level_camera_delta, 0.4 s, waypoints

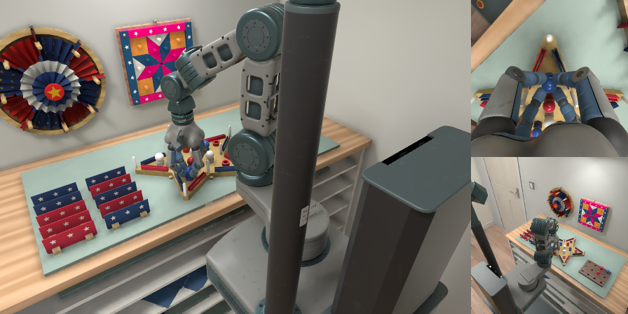R -145 566 803, 0 100 0, -69 1 73, 21, tips 0 -21 156, 20 0 157, 0 20 157, -21 0 156. Base. Camera 630, -1 55 84, 100 1 0

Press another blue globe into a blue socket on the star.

R501521500500500500485t500517491i473500484m500473484r526500485 B500500500
